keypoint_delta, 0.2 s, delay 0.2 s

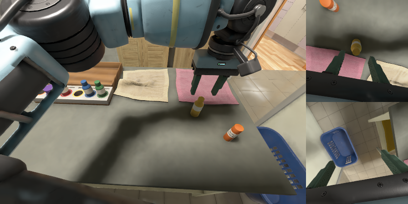R 558 160 87, 0 100 0, -98 0 20, 110. L 161 251 268, 0 100 -1, -100 0 4, 56. Base. Head 11 49. Camera 375, 0 75 66, 100 0 0

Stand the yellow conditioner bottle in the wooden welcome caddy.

R500500500 L502529501501501501501501501 B500500500 E499500
